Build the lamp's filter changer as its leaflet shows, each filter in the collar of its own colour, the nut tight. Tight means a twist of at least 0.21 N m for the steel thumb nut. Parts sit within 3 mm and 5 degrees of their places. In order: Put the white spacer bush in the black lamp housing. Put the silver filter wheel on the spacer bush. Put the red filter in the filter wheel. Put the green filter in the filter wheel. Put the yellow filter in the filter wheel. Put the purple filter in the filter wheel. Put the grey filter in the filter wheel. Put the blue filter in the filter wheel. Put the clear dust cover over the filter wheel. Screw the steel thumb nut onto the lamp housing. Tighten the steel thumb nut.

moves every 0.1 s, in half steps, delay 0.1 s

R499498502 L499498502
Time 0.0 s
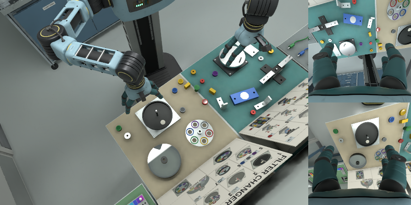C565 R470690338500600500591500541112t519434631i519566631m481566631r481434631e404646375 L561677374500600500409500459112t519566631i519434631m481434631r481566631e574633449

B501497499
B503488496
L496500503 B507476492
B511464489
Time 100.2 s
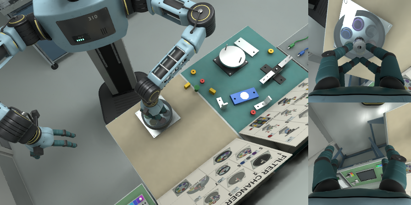C565 R394690297500600500596500527112t519434631i519566631m481566631r481434631e334646344 L477728339500600500574500433024t518519631i519479631m481494626r481507627e526657397

L487498523500646500500m500501500
L493498523500644500500t500489497i500516495m500501500r500499500
L499498526500644500500t500491497i500514496m500499501r500501501
L503500526500646500500t500492497i500513496m500497501r500503501e509496513
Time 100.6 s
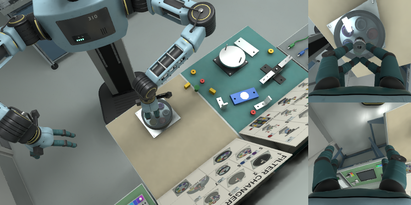C565 R394690297500600500596500527112t519434631i519566631m481566631r481434631e334646344 L475728343500600500499500400024t518520631i519479631m481493627r481508627e527658398

L508500526500646500500t500493498i500511497m500496501r500504501
L511498523500646500500t500494498i500509497m500495501r500505501
L515498520500644500500t500493498i500511497m500498501r500502501
L519500516500644500500t500490497i500515495m500503499r500497499
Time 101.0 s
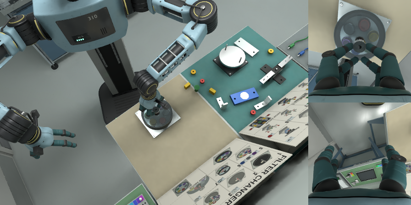C565 R394690297500600500596500527112t519434631i519566631m481566631r481434631e334646344 L476728346500600500431500427025t518520631i519479631m481489628r481512628e528657400

L522500510500646500500t500487496i500519493m500508497r500492497
L523498507500646500500t500486495i500520492m500508496r500492496e510500516
L523498502500646500500t500487496i500518494m500505498r500495498e505498509
L524498496500646500500t500489497i500516495m500501500r500501500e502494505
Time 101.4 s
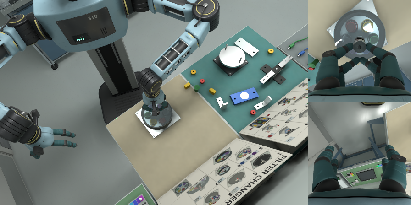C565 R394690297500600500596500527112t519434631i519566631m481566631r481434631e334646344 L480728348500600500400500504024t518520631i519480631m481494626r481507627e530658403

L521500493500646500500t500491497i500514496m500498501r500502501
L520498487500646500500i500513496m500497501r500503501
L516498485500644500500t500492498i500511497m500496502r500504502
L511500481500644500500t500493498i500510497
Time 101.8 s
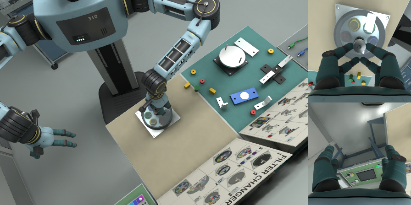C565 R394690297500600500596500527112t519434631i519566631m481566631r481434631e334646344 L484728346500600500445500584025t518520631i519479631m481492627r481510628e531658404

L508500479500646500500t500492498i500511497m500498501r500502501
L501500479498646499500e489498481
L496500480498638499500t500494499i500508498
L495498487500602500500t500498499i500503499
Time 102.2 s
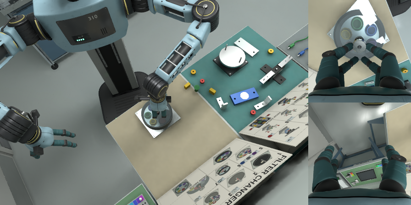C565 R394690297500600500596500527112t519434631i519566631m481566631r481434631e334646344 L484728342500600500526500597025t518520631i519479632m481490629r481512629e530658402

L497500492500558500500t500501500i500499500m500499500r500501500
L499500497500524500500t500503500i500497500m500497500r500503500
Lt500505500i500495500m500495500r500506500
Lt500507500i500494500m500488502r500510502
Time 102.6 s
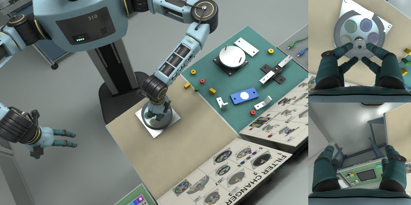C565 R394690297500600500596500527112t519434631i519566631m481566631r481434631e334646344 L484728341500600500550500587031t518523631i519476632m481488629r481514629e529659401

L498498504t500504500i500497500m500488502r500510502
Lt500501500m500490502r500508502
Li500501499m500494501r500506501
L502498505500474500500m500496501
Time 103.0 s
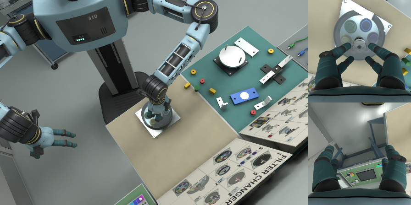C565 R394690297500600500596500527112t519434631i519566631m481566631r481434631e334646344 L484728341500600500550500587038t518527631i519473632m481476631r481524631e529659401

L503498512500430500500
L504500520500388500500
L501500525500364500500e507498512
L497500525500356500500e507496512
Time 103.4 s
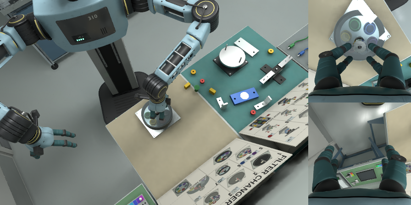C565 R394690297500600500596500527112t519434631i519566631m481566631r481434631e334646344 L484728343500600500511500599036t518526631i519474631m481474631r481526631e530659402

L492498525500354500500e505494509
L488498521500354500500
L484498519500354500500
L480500515500354500500
